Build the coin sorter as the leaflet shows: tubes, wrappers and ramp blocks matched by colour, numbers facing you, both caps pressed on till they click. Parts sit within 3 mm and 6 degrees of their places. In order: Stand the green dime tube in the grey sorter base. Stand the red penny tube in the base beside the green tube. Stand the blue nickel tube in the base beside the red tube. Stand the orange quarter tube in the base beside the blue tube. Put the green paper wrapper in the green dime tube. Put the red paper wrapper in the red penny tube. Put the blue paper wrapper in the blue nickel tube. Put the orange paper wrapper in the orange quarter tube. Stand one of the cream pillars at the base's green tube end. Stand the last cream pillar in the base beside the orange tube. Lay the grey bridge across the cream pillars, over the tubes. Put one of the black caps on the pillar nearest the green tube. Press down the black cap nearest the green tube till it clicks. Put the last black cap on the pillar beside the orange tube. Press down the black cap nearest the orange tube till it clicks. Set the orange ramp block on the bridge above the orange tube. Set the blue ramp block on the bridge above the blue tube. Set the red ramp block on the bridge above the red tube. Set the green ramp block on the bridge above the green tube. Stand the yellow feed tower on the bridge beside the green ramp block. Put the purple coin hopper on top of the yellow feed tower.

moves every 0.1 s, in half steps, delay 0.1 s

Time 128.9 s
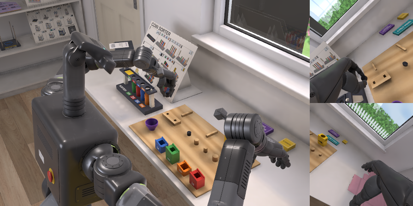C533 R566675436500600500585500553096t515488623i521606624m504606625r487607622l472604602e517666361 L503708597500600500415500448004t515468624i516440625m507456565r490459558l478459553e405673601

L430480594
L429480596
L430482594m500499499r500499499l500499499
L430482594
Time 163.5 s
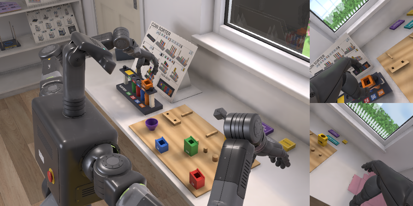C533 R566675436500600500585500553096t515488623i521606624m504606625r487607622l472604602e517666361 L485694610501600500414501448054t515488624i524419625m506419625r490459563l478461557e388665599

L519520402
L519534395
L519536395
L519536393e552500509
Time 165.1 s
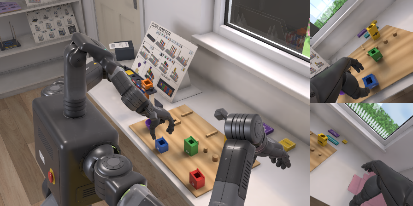C533 R566675436500600500585500553096t515488623i521606624m504606625r487607622l472604602e518667361 L499723536500600500415500448054t515488624i524419625m506419625r490460566l479461559e441675594

hold
hold
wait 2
L497498503
hold
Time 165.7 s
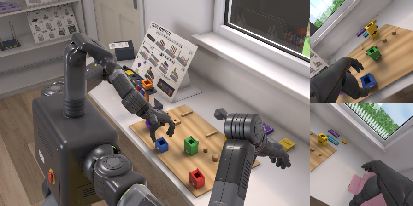C533 R566675436500600500585500553096t515488623i521606624m504606625r487607622l472604602e518667361 L499724536500600500415500448054t515488624i524419625m506419625r490460566l479461559e441675594

hold
hold
L498510501t500495500i500505500m500505500
L498522501
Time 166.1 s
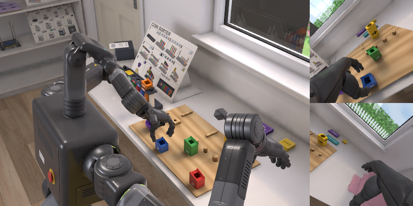C533 R566675436500600500585500553096t515488623i521606624m504606625r487607622l472604602e518667361 L499726536500600500415500448050t515486624i524421625m506421625r490460566l479461559e441676594

L496532501t500495500i500505500m500505500
L496538501t500496500i500505500m500505500
L499534502t500496500i500505500m500505500
L498524501t500496500i500505500m500505500
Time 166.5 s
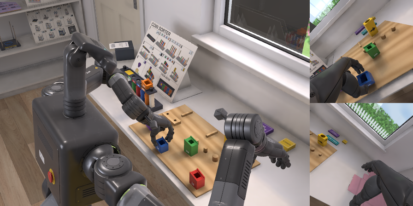C533 R566675436500600500585500553096t515488623i521606624m504606625r487607622l472604602e518667361 L499733536500600500415500448039t515482624i524427625m506427625r490460566l479461559e440680594

L498512501t500496500i500505500m500505500
Lt500496500i500505500m500505500
Lt500501500i500505500m500505500
Lt500494499i500503499m500503499
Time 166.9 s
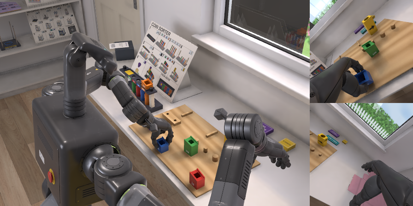C533 R566675436500600500585500553096t515488623i521606624m504606625r487607622l472604602e518667361 L499734536500600500415500448033t515480625i524432626m506431626r490460566l479461559e440681593

Lt501481496i499507498m500507497r500499498l500499498
L496496501t503469491i498511496m500511495r500500497l501500497
L497480503t503468490i498514496m500513495r500500497l501500497e499482502
L496462509t503468489i498516495m499515494r500500497l501500498e493470506
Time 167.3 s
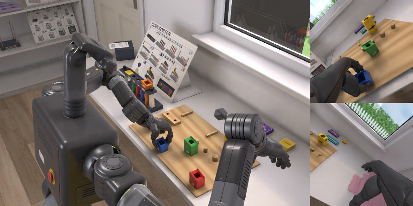C533 R566675436500600500585500553096t515488623i521606624m504606625r487607622l472604602e518666361 L499732537500600500415500448030t515477624i523432625m507432625r490460563l479461556e440680594

L492440531t503469490m499516494r500500497l500500498
L484430554r500500497l500500498
L479430576r500500497l500500498
L477438589
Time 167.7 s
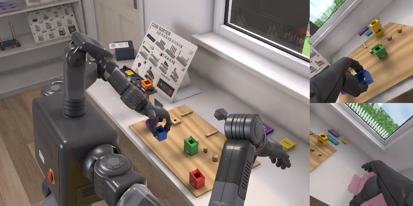C533 R566675436500600500585500553096t515488623i521606624m504606625r487607622l472604602e517666361 L497720547500600500415500448030t515477624i523432625m506432625r490460560l479461554e429672598

L474446596r500499497l500499498
L473452599e395474510
L473456599e401478502
L474456601r499499499l500499499
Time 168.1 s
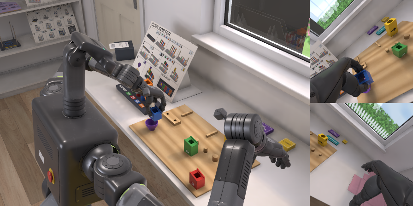C533 R566675436500600500585500553096t515488623i521606624m504606625r487607622l472604602e517666361 L491709569500600500415500448030t515477624i523432625m506432625r490459557l479460552e407667601

L474458601
L474460602
L474458602r500498499l500499499
L474458601
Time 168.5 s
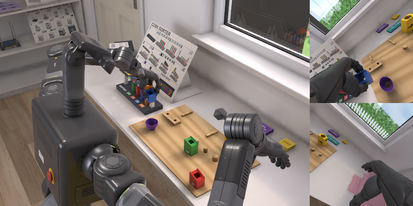C533 R566675436500600500585500553096t515488623i521606624m504606625r487607622l472604602e517666361 L486701591500600500415500448030t515477624i523432625m506432625r490457556l478458551e391666600

L475458598
L475458600502498499500
L474466602
L474476602
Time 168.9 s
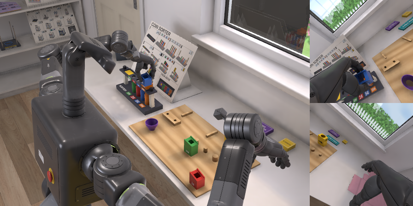C533 R566675436500600500585500553096t515488623i521606624m504606625r487607622l472604602e517666361 L482694609500600500415500447030t515477624i523432625m506432625r490457556l478458551e384665598

L476496594
L480516578
L486538554
L490550532
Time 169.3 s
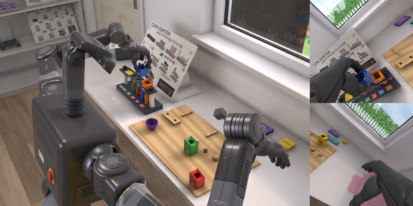C533 R566675436500600500585500553096t515488623i521606624m504606625r487607622l472604602e517666361 L478697626500600500415500447030t515477624i523432625m506432625r490457556l478458551e382667598

L495544512
L499528502
L499514498
hold
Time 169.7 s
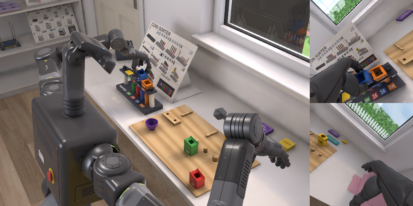C533 R566675436500600500585500553096t515488623i521606624m504606625r487607622l472604602e517666361 L477704627500600500415500447030t515477624i523432625m506432625r490457556l478458551e381668597

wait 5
L501496498
hold
hold
hold
